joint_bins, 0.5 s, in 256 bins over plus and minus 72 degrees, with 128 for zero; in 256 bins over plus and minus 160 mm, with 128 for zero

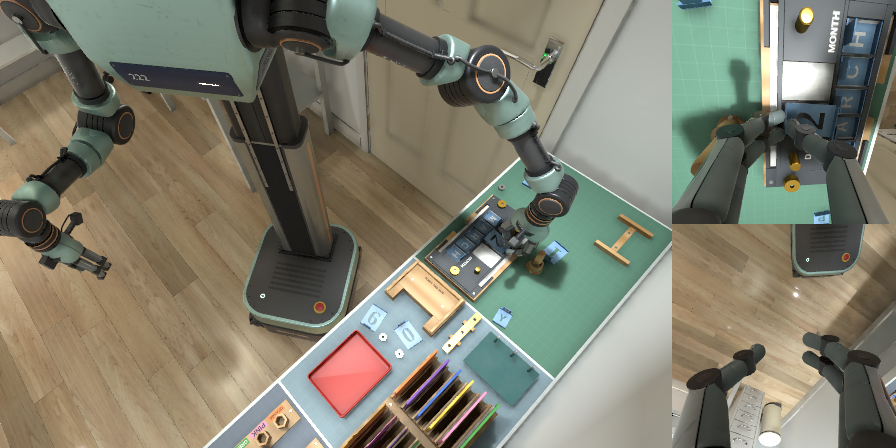R joints -5 11 114 12 -109 -85, 381 -280 202, 0 0 -100, 0 100 0, 41, tips 0 -30 145, 12 28 147, -12 28 147. L joints -35 55 41 107 -50 -15, 64 681 52, 3 -14 -99, -58 -81 9, 0, tips 0 9 145, 12 -7 147, -12 -6 147. Torso joints 911. Base. Camera 621 456 1069, -46 -20 -87, -23 97 -10

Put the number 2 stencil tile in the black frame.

128 128 128 128 128 128 84 128 128 128 128 128 128 128 128 128 123 128 134 125 136 135 1 128 128 128 128 128 128 128 128 128 128 128 128 128
